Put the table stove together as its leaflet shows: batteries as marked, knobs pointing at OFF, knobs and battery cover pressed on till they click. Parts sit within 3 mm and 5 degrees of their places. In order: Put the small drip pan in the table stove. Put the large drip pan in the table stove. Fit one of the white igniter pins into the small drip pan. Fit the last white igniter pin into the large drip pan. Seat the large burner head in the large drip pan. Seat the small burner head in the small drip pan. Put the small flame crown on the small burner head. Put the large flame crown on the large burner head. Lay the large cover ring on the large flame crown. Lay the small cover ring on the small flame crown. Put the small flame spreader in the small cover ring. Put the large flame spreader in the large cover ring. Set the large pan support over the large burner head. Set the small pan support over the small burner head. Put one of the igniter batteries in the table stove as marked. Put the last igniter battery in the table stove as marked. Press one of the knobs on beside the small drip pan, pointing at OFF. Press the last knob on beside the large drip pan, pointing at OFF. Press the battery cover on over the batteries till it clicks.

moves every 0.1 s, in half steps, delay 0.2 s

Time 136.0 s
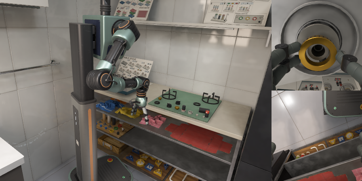C521 R513647518500600500443500582126t500425646i512574647m488574647e460570461 L440635745500600500443500582052t500537645i512468646m488468646e404564674

L498504499
L500504497
L500506497
L500508497
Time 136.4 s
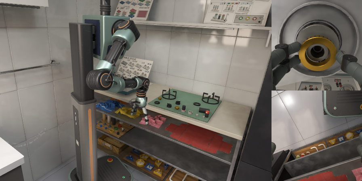C521 R513647518500600500443500582126t500425646i512574647m488574647e460570461 L440636745500600500443500582052t500537645i512468646m488468646e405564674

L500508497
L500508497
L500506497
L500508497
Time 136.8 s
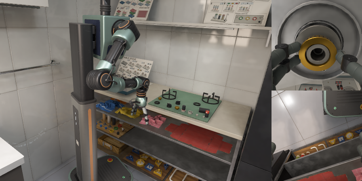C521 R513647518500600500443500582126t500425646i512574647m488574647e460570461 L440638745500600500443500582052t500537645i512468646m488468646e406565674

L500508497
L500508497
L500506497
hold
